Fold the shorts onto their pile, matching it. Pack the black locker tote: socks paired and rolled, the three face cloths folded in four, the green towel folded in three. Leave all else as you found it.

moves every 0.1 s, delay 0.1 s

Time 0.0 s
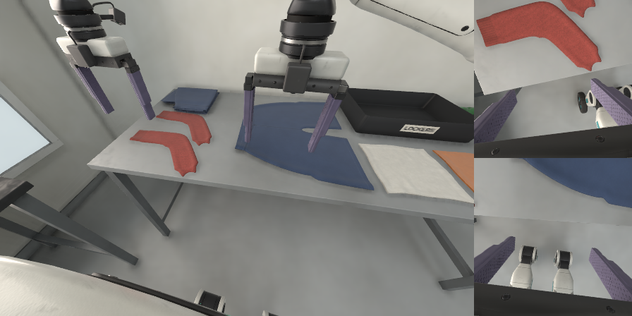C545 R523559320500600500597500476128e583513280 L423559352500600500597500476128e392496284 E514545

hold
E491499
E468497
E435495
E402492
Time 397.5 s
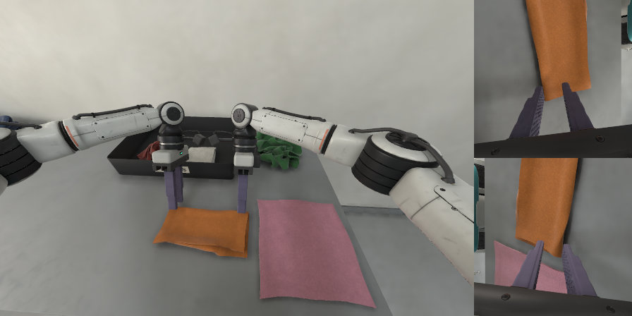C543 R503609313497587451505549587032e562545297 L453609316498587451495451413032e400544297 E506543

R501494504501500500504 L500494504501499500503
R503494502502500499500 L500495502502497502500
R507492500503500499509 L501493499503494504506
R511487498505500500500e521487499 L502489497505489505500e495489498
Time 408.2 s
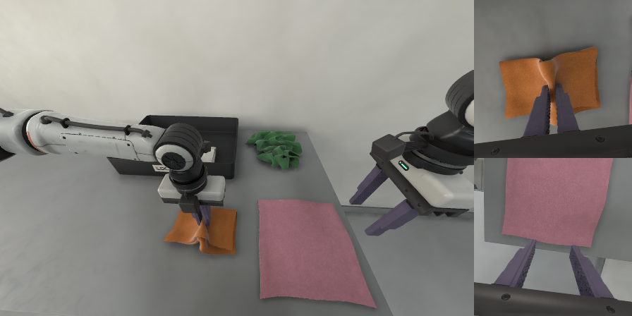C543 R570585293500600500505500600059e630531251 L477608301500600501600500495010e402533298 E506543

L500479502
L500477504
L500475505
L501473505
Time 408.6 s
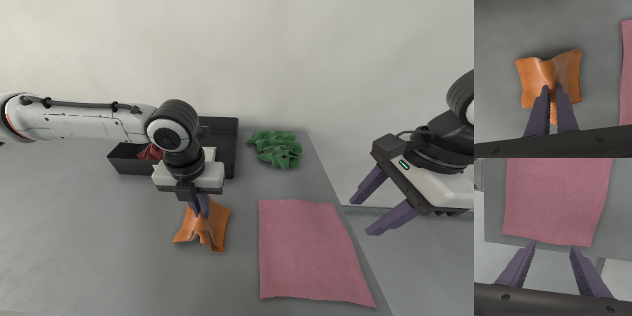C543 R570585293500600500505500600059e630531251 L477599303500600500600500495010e402529298 E506543

L500473506
L500474506
L501476506
L501480505e503487499
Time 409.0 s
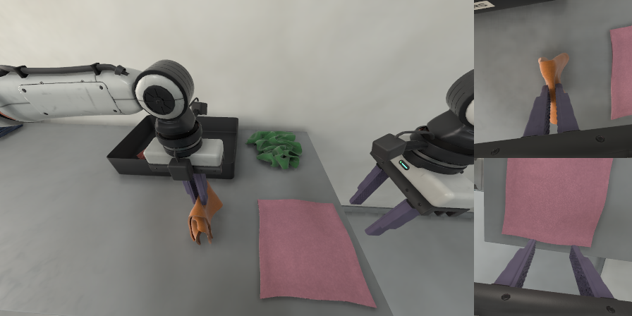C543 R570585293500600500505500600059e630531251 L477587305501600500600499494010e402524297 E506543

L500484504
L500489503
L500494501
L500498500
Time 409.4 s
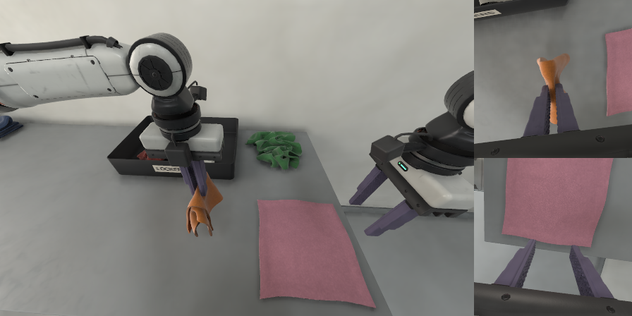C543 R570586293500600500505500600059e630532251 L477581307500600500600500494010e403520296 E506543

hold
hold
hold
hold
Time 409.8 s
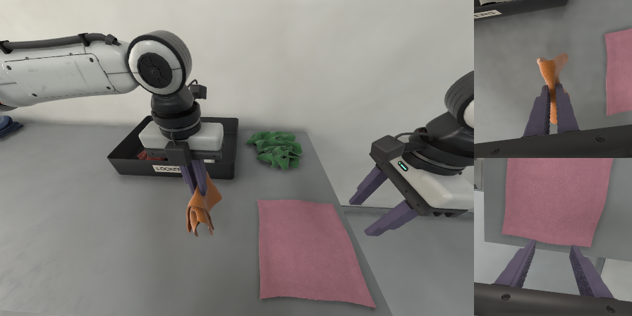C543 R570586293500600500505500600059e630532251 L477581307500600500600500494010e403520296 E506543

hold
hold
hold
hold
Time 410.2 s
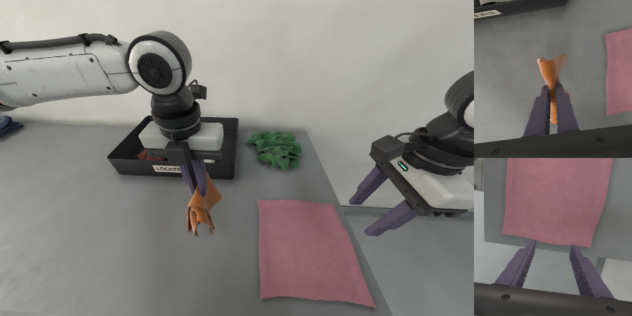C543 R570586293500600500505500600059e630532251 L477581307500600500600500495010e403520296 E506543

hold
hold
hold
hold
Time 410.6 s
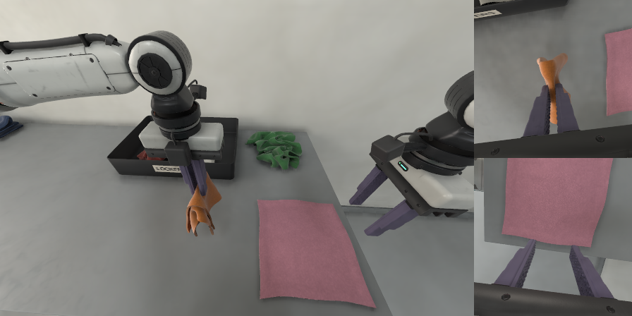C543 R570586293500600500505500600059e630532251 L477581307500600500600500495010e403520296 E506543

hold
hold
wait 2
L500495503
L500489506
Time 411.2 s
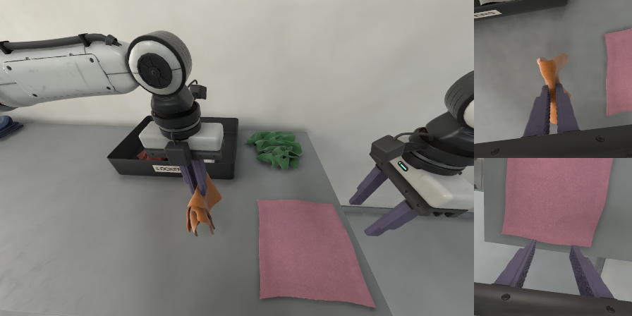C543 R570586293500600500505500600059e630532251 L477581307500600500600500495010e403520296 E506543

L501482510501500500500
L502477513502500501500
L502474516502500501500
L502475519502500500500
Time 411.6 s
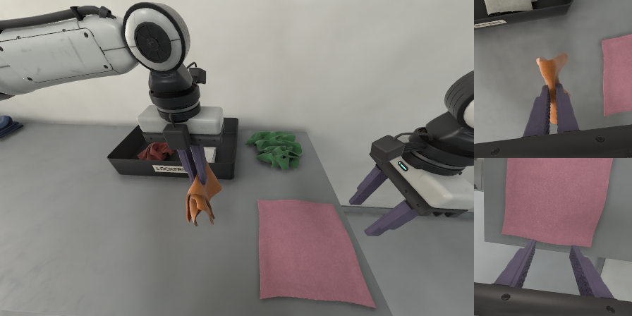C543 R570586293500600500505500600059e630532251 L477573311500600501600500495010e404517296 E506543

L501480521502500500500
L502486522503500500500
L502492524503500500500
L502497527503500500500
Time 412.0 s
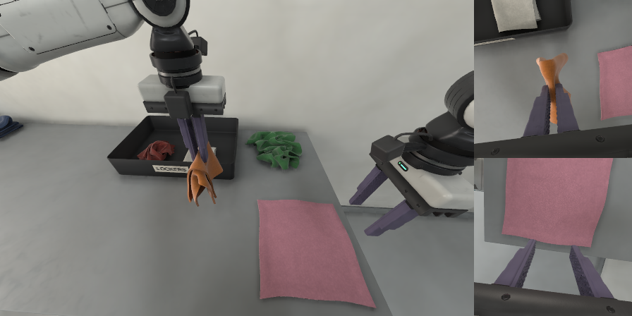C543 R570586293500600500505500600059e630532251 L478564321500600505600500495010e408514297 E506543

L503500533504500500500e509498503
L503499538504500500500
L503498540504500500500
L503499542505500500500
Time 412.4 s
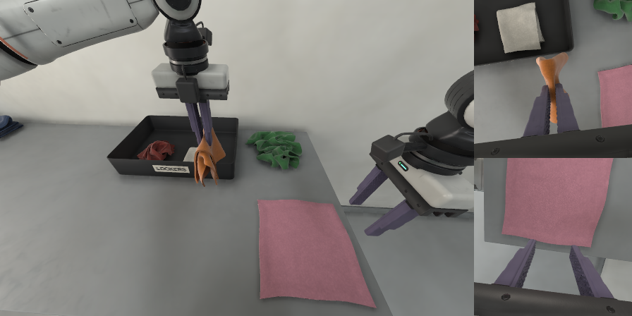C543 R570586293500600500505500600059e630532251 L479563336500600509600500495010e414513300 E506543

L503500543505500500500
L504500541505500499500
L504500538504500499500e518499505
L503499535504500500500
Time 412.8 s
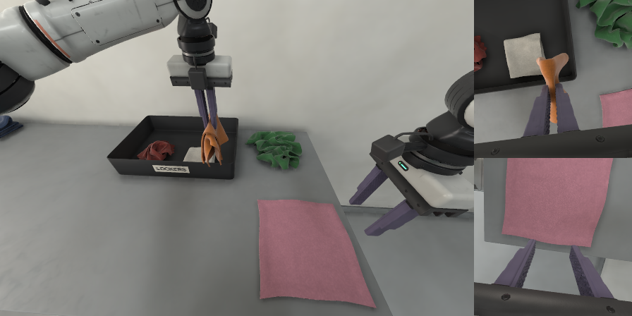C543 R570586293500600500505500600059e630531251 L481563354501599515600500495010e422514302 E506543

L502499528
L502501521502500500500
L502503515
L502507511500500500500
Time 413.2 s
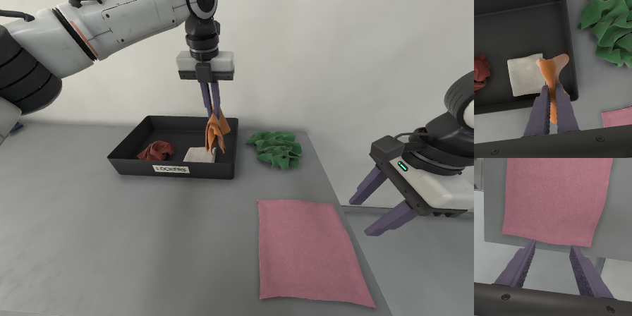C543 R570586293500600500505500600059e630532251 L481563365501599517600500495010e428515304 E506543

L501513509499500500500
L502517508498500500500
L502520507497500501500
L501521506497500501500
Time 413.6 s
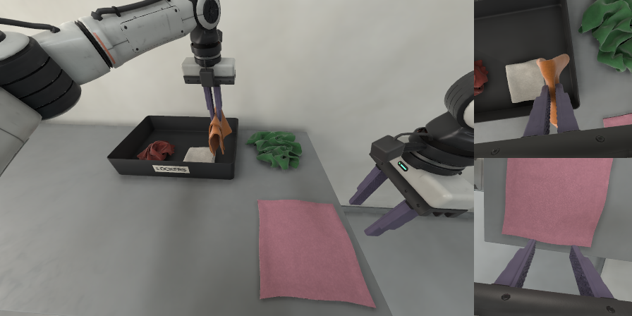C543 R570586293500600500505500600059e630532251 L482569370501599514600500495010e433519306 E506543

L501521504498500500500
L501520502498500500500
L500519501497500500500
L500518501497500500500
